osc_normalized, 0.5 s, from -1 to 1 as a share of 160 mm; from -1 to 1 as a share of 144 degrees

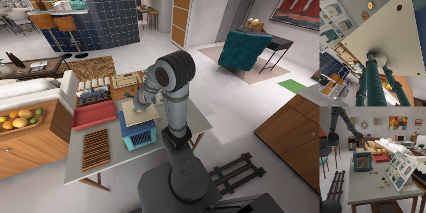R 575 77 283, 58 11 -81, -80 -13 -59, 61. Base. Camera 13 142 874, 62 -25 -74, -37 -93 0

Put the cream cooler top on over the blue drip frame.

[-0.214, 0.211, -0.007, 0.000, 0.002, -0.001, 0.13, 0.000, 0.000, 0.000]
